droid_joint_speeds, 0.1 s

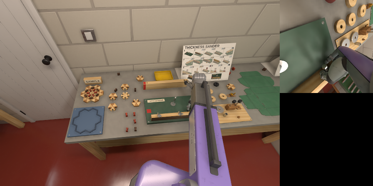R joints -3 80 141 -13 -103 48, 566 16 47, -71 24 -66, 33 -72 -61, 11, tips 15 26 122, 15 69 123, 6 36 85, -9 31 77, -18 31 67. Torso joints 697. Base. Camera 26 196 829, 57 20 -80, 33 -94 0

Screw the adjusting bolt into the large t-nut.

[0.18, -0.01, 0.052, 0.44, -0.19, -0.31, 0.92, 0.000, 0.040, 0.002, -0.001, -0.032, -0.010, 0.000, 0.000, 0.000, 0.000, 0.000, 0.000, 0.000, 0.000, 0.000, 0.000, 0.000, 0.000, 0.00]
